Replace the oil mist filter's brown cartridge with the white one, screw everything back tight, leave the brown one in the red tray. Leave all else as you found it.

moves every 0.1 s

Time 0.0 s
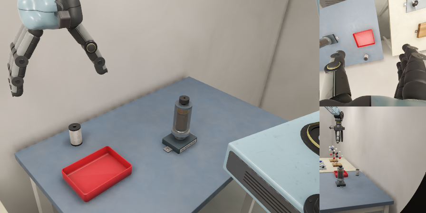C531 R452568395500600500412500452152t500408676i530590678m500590678r470590678e561460399

hold
Ri500503499r500503499
Ri500513494r500513494
Ri500520490r500520490
Ri500527483r500527483
Ri500521485r500521485
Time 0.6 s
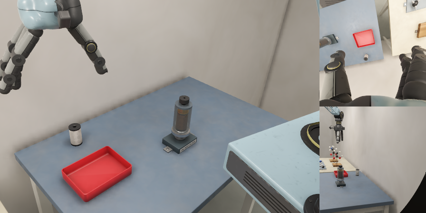C531 R452568395500600500412500452152t500407676i530615665m500590678r470615665e561460399

Ri500514489r500514489
Ri500507494r500507494
hold
hold
R502502502500507500500t500504500m500497500
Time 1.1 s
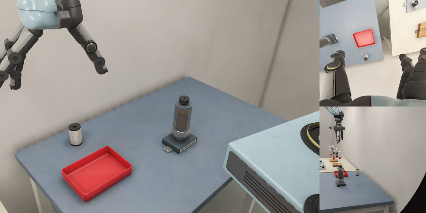C531 R452568395500600500412500452152t500408676i530625657m500590678r470625657e561460399

R505506504500519500500t500507500m500493500
R511509508500531500500t500510500m500490500
R518510513500541500500t500510499m500490499
R526511519500546500500t500509499m500490499
R533512525500547500500t500508500m500490500
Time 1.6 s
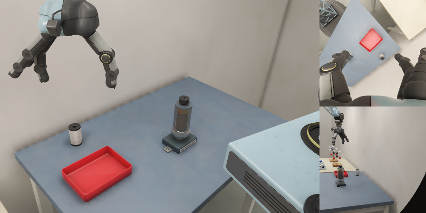C531 R461573401500600500401500517129t500422676i530625657m500574678r470625657e566458397

R536512528500547500500t500507500m500490500
R537512528500548500500t500506500m500489500
R537512528501548499500t500507500m500489500
R537511528501547499500t500507500m500489500
R536511528500547500500t500508499m500489500
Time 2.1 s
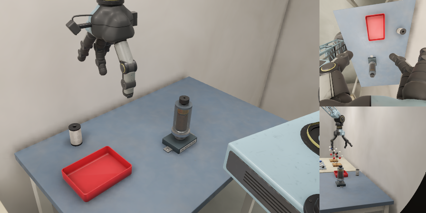C531 R480579416500600500449500586103t500431676i530625657m500558678r470625657e577454394

R537511528500547500500t500509499m500489500
R537511529500548499500t500509500m500489500
R536511528501548499500t500509500m500489500
R536512528501547500500t500509500m500488500
R537512527500547500500t500509500m500488500
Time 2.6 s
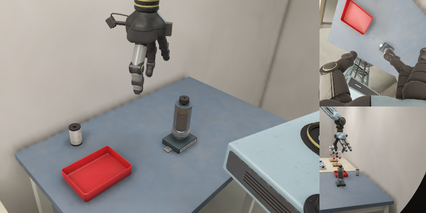C531 R499586431499600500533500594073t500444676i530625657m500541678r470625657e586451393

R537512528500547499500t500509500m500490500
R536512528501547499500t500510500m500495500
R535513527501547499500t500511500m500497500
R536514527501548500500t500512500
R535516528500548500500t500512500
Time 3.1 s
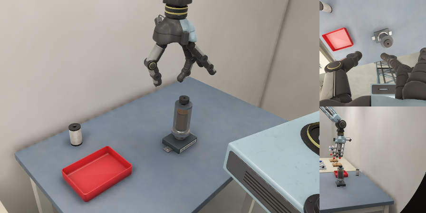C531 R518593446499600500594501535051t500459676i530625657m500533678r470625657e591450394

R534518526500547499500t500505499i500498502m500490498r500498502
R528517521500545499500t500501500i500500501m500499500r500500501
R520516515501541499500t500502500m500502500
R512512509501534499500t500503500
R505509504501525499500
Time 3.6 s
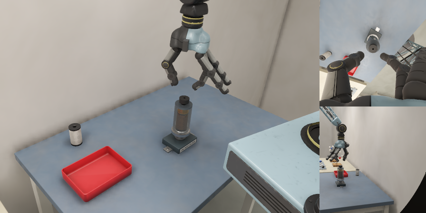C531 R529601455500600499593500463045t500464676i530624658m500532678r470624658e589451397

R502505501501515500500i500501499r500501499
R500502500500506500500
R500500500500501500500
Ri500502498r500502498
hold
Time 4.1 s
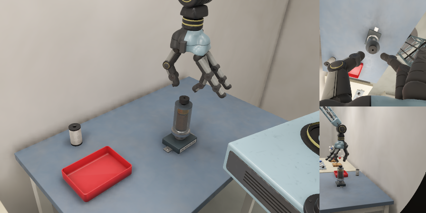C531 R529602455500600500589500455044t500465676i530623659m500533678r470623659e588451398

hold
hold
R500504500
R500509500
R499517500
R498521499
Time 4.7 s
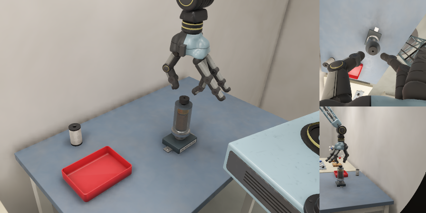C531 R529605455500600500589500455044t500465676i530623659m500533678r470623659e585452399

R499522499
R500518500
R501512500
R500507500
R500503500
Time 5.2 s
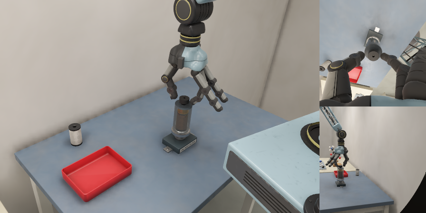C531 R528614455500600500589500455044t500465676i530623659m500533678r470623659e579454403

hold
hold
hold
Rt500503500i500502498m500497500r500502498
R500501500500499500500t500505500m500496500
R501501500500498500500m500496500
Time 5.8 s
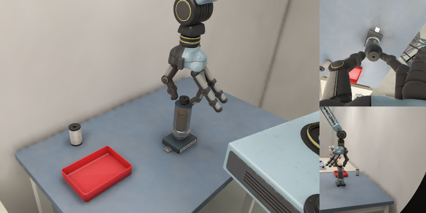C531 R528614455500600500590500456038t500468676i530622659m500530678r470622659e578454403

Rt500504500m500496500
R500500500500498500500t500504500m500496500
Rt500504500m500496500
R500501500500498500500t500504500m500501500
R500501500500496500500t500504500m500501500
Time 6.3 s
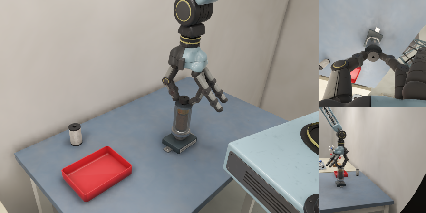C531 R528614455500600500591500459031t500473676i530622659m500528678r470622660e578454403

R500500500500481500500t500501500
R500500500500465500500t500506498i500501499m500488497r500501499
R501500500500456500500t500514495i500498502m500476492r500498502
R501500500500455500500t500520492i500494505m500468487r500494505
R500500500500455500500i500492506r500492506
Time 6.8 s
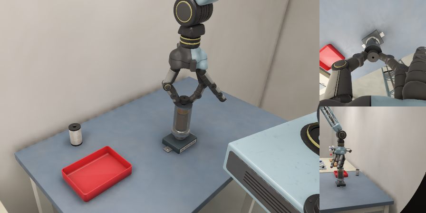C531 R528615455500600500597500524027t500475675i530617664m500525677r470617664e580454405

R500499500499455500500t500521492i500492506m500470488r500492506
R500499500499455500500i500494504r500494504
R500500500500455500500i500498501r500498501
R500499500500454501500
R500499501499455501500
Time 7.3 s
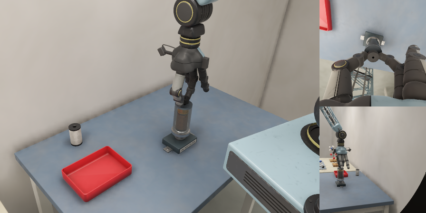C531 R528614454500600500548500588027t500475675i530604673m500525677r470604673e582454408

R500499501499455500500
R500499501500455500500
R500500501500455500500
R500499501500455501500
R499499501499455500500
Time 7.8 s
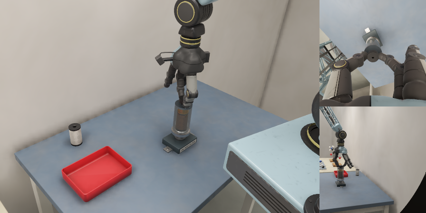C531 R529614454500600500469500595027t500475675i530603673m500524677r470603673e585454411

R499499501500455500500i500505497r500504497
R499500502500455500500
R499499501500455501500
R499500502499455500500
R499500501499455500500
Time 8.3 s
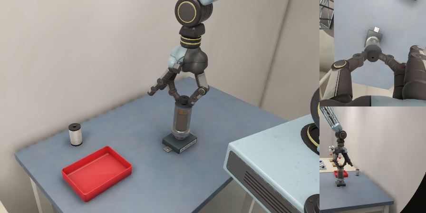C531 R529614454500600500409500542026t500474675i530608670m500524677r470601674e588454414

R499499501500455500500
R499499501500454500500
R498500501500454500500
R498500501499454500500
R498499501500453500500
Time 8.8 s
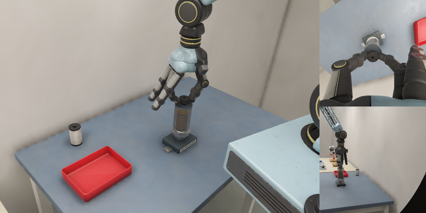C531 R529614454500600500408500461026t500474675i530608670m500524677r470601674e590455417

R498499501500453500500
R498499501500453501500
R498500501499453501500
R498499500500453500500
R498499500500453500500
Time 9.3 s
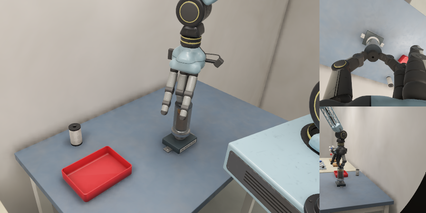C531 R529614455500600500470500405027t500474675i530608670m500524677r470601674e594456422

R498499500500452500500
R498499500500451500500
R498500500500451500500
R498500500500451501500
R499499500500465501500
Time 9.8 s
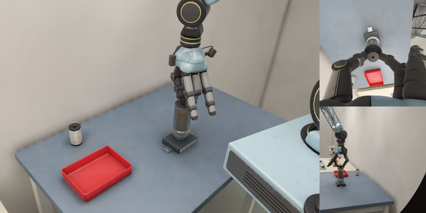C531 R529614455500600500553500415027t500475675i530608670m500525678r470601674e599457428

R499499500500484500500
hold
hold
R500500500500500500500
hold
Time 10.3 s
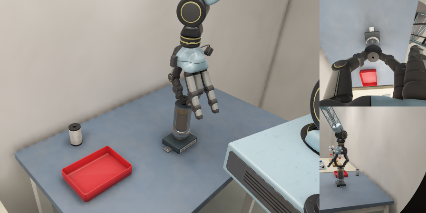C531 R529614455501600500559500420026t500475675i530608670m500525678r470601674e600458430

hold
hold
R499500500500501500500t500515494m500477491r500505497
R499499499500502501500t500505499m500492498r500502499
R499499499500502501500t500499500m500500501r500501500
R499500499500505500500m500499500r500499500
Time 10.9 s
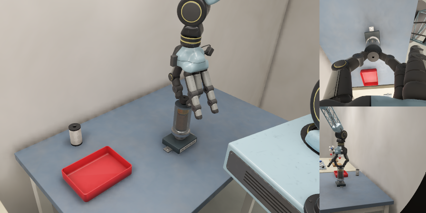C531 R529614455500600500557500418030t500473676i530608670m500527679r470602674e600458429

R499500500500521500500t500499500m500500499
R499500500500539500500m500500499r500498502
R500500499500548500500t500497499i500503498m500502499r500501500
R501500500500550500500t500494500i500507495m500504500r500509495
R501500500500549499500t500493500i500507495m500503500r500514491
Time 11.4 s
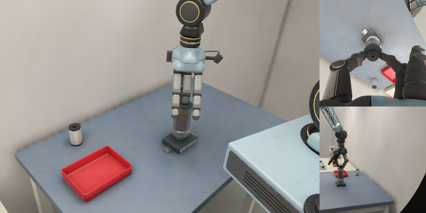C531 R528614455499600500488500401037t500469675i530612667m500530678r470606672e596456424

R500500500500548499500t500496500i500506495r500517488
R500500500501547500500t500499500i500506495
R500499500501547500500r500505496
R501499500500547500500i500507494r500505496
R500500500500547500500i500506495r500505496
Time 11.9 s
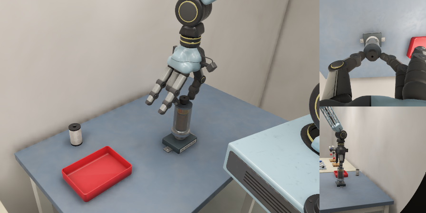C531 R528614455500600500417500445040t500467676i530616664m500531678r470619662e592455418

R500500500500547500500r500505496
R500500500500547500500i500505496r500505496
R500500500500546500500i500505496
R500500500500545499500i500505496
R501500500500545499500i500505496r500502498
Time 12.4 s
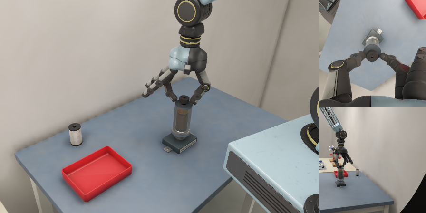C531 R528614455500600500403500526040t500467676i530622659m500531678r470623659e588455415

R500500500500545500500
R500500500500545500500
R500499500500545500500i500502498r500503497
R500500500501545500500
R500500500501545500500
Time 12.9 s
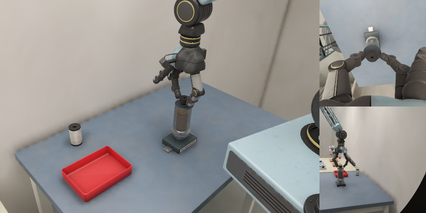C531 R528614455500600500453500589040t500467676i530623659m500531678r470622659e586454411

R500500500500545500500
R500500500500545500500
R500500500500545500500
R500499500500545500500
R500499500500545500500
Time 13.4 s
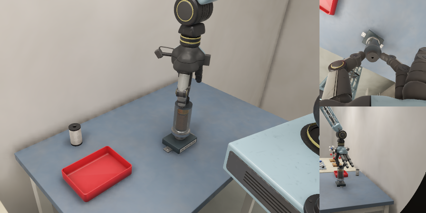C531 R528614455500600500534501594040t500467676i530623659m500531678r470622659e583454409

R500500500501545500500
R500500499501545499500
R500500500500545499500
R500500500500545500500
R500500500500545500500
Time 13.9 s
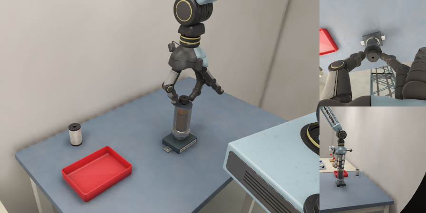C531 R528614455500600500592500539040t500467676i530623659m500531678r470622659e580454406

R500500500501545500500
R500500500501545500500
R501500500500545500500
R501500500500544500500
R500500500500532500500
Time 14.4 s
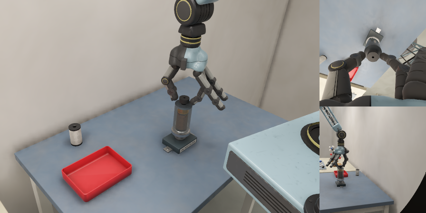C531 R528614455500600500592500461040t500467676i530623659m500531678r470622659e578454403

R499500500500514500500
R500500500500503500500
hold
Ri500502498r500502498
R500500500500499500500t500503500m500496500
Rt500504500
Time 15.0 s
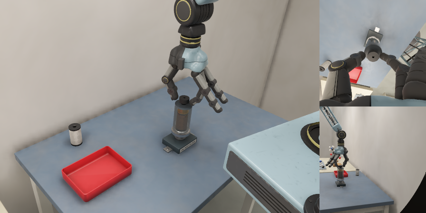C531 R528614455500600500590500456039t500467676i530622659m500530678r470621660e578454402

R500499500500498500500t500504500m500496500r500503497
R500499500500498500500t500504500m500499500
R499499500500498500500t500504500m500501500
R499500500500498500500t500504500
R500500500500486500500t500504500
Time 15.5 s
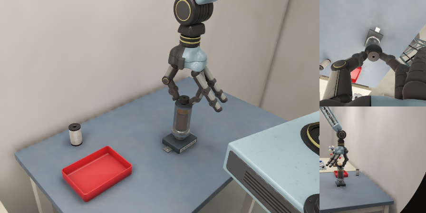C531 R528614455500600500591500458032t500473675i530622660m500529678r470621661e578454402

R501500500500469500500t500504500
R501500500500458500500t500501500m500496499
R500500500500455500500t500505498i500499500m500489497r500501499
R500500499500454500500t500510497i500495504m500483495r500497503
R500499500500455500500t500510496i500493506m500483494r500493505
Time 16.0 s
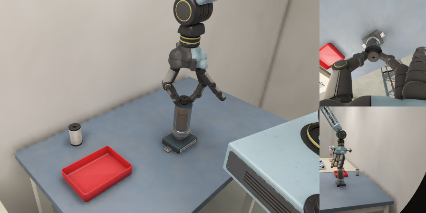C531 R528614454500600500594500535028t500475675i530616665m500527678r470618663e580454405

R500499500499455500500t500511497i500494504m500483495r500493506
R500499500499455500500t500511496i500495503r500492506
R501499500500455500500i500496503r500492505
R501499500500455500500i500492505
R500499501500455500500
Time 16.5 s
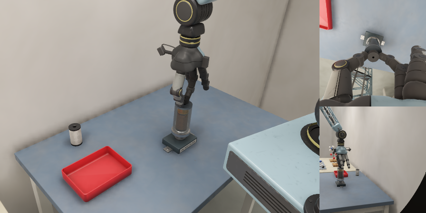C531 R528614454500600500546500589028t500475675i530609670m500526678r470606671e582454407

R500500501499455500500i500497502r500495503
R500499501500455501500i500497501r500493504
R500499501500455501500
R500499501500455500500
R500500502500455500500i500496502
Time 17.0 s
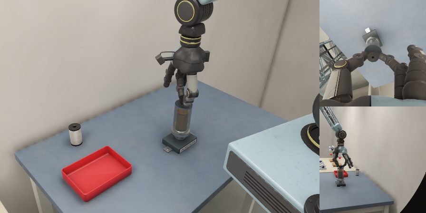C531 R528614454500600500466500594028t500474676i530601673m500525678r470599675e585454410

R499499502499455500500i500495503r500498500
R500499501499455500500
R499500501500455500500i500497501r500498501
R499499501500455501500i500499500m500486495r500497501
R499499502500455501500e508501509
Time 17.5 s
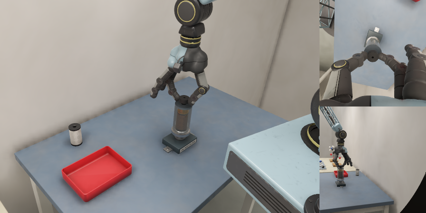C531 R529614454500600500408500540028t500474676i530596676m500525678r470596676e587454413

R499500502500455500500i500499500
R499499502500455500500
R499499501500454500500
R499499501500453500500
R499499501500453500500
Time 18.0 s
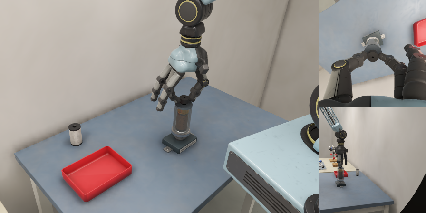C531 R529614454500600500409500459028t500474676i530595676m500525677r470594676e591455417

R498499501499453500500
R498499501499453501500
R498499501500453501500
R498499501500453501500
R498499501500453500500
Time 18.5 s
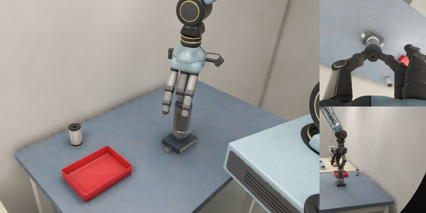C531 R529614455500600500472500404028t500474676i530595676m500525678r470594676e594455421

R498499500500453500500
R498499500500452500500
R499499500500452500500
R499499500500459501500
R499499499500477501500
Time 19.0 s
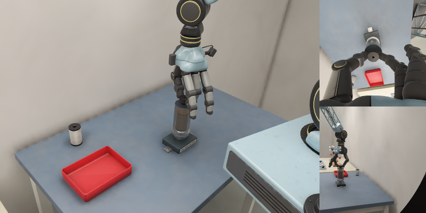C531 R529614455500600500552500415028t500475675i530595676m500526678r470594676e599457427

R499499499500492500500
hold
hold
R500500500500500500500
hold
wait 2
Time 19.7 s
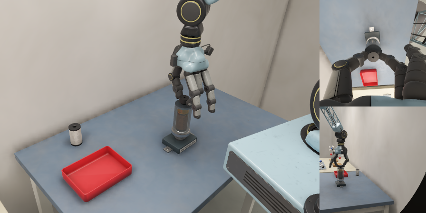C531 R529614455500600500558500419028t500475675i530595676m500526678r470594676e599457428

R499499499500501500500t500508498m500489497
R499499499500502500500t500502499m500497499
R499499499500503500500t500499500m500501500
R499499499500506500500
R500500499500521500500t500499500
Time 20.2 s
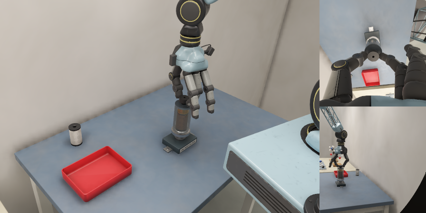C531 R528614455500600500552500414031t500473676i530595676m500528678r470594676e599457427

R500500500500538500500m500501500
R500500500500547500500t500497500m500503500
R500500500500548500500t500496500m500504500
R501500500500547500500m500502500
R501499500500547500500t500497500i500510495r500510495
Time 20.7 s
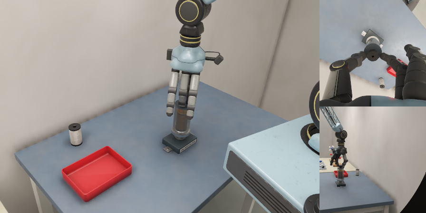C531 R528614455500600500471500404038t500469676i530595676m500531678r470594676e595456422

R501499500500547500500i500519489r500520489
R500500500500547500500t500498500i500520488r500520489
R500500500500547499500i500518488r500515490
R500500500500546499500i500511492r500512491
R500500500501546500500i500507494r500509493
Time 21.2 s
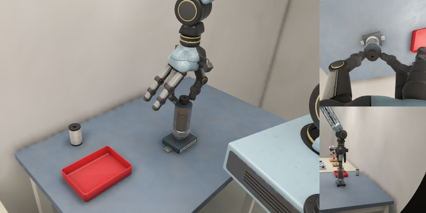C531 R528614455500600500409500459040t500467676i530621660m500531678r470620661e591455417

R500500500501545500500i500504496r500506495
R500500500500545500500
R500500500500545500500
R500500500500545500500r500503497
R500499499500545500500
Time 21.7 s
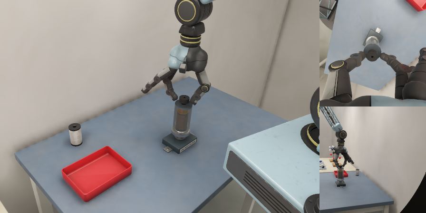C531 R528614455500600500408500539040t500467676i530624657m500531678r470622660e588454413

R500500500500545500500
R501500500500545500500
R500500500500545500500r500504496
R500499500500545500500
R500500500500545499500
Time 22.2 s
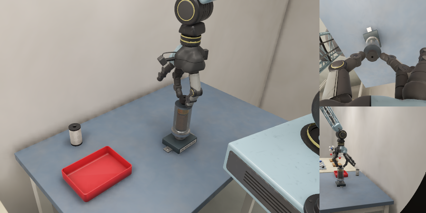C531 R528614455500600500466500594040t500467676i530624657m500531678r470622660e585454410

R500500500501545499500r500504496
R500500500501544500500
R500499500500544500500
R500500500500545500500
R500500500500545500500
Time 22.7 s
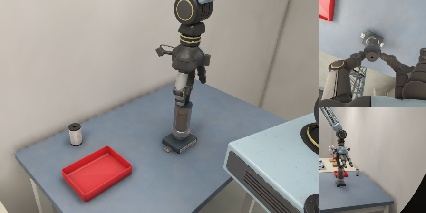C531 R528614455500600500546500589040t500467676i530624657m500531678r470622660e583454408

R500500499501545500500
R500499500501545500500
R500500500500545500500
R500500500500545500500
R500500500500545500500
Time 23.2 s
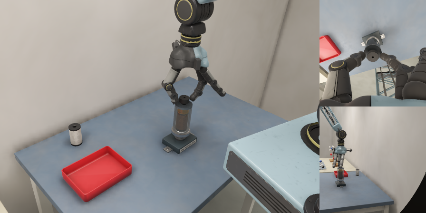C531 R529614455500600500596500527040t500467676i530624657m500531678r470622660e581454405

R500500500500545500500
R500500500500545499500
R500500500500545499500
R500500500501535500500
R500500500501517500500
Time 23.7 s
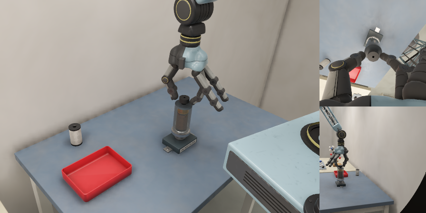C531 R528614455500600500590500456040t500467676i530624657m500531678r470622660e578454402

R501500500500504500500
R500500500
hold
Rt500503500m500497500r500503497
R500500500500499500500t500505500m500495500
hold
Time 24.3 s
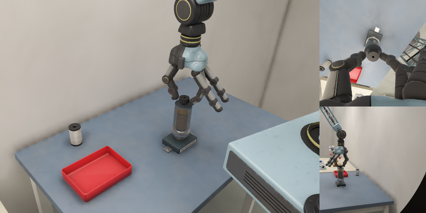C531 R528614455500600500590500456036t500469676i530624657m500529678r470621660e578454402

R500500500500498500500t500505500m500495500
R500500500500498500500t500505500m500499500
R500500500500498500500t500505500m500501500
R500500500500489500500t500502500m500495499r500503497
R500500500500472500500t500505498i500497503m500487496r500500499
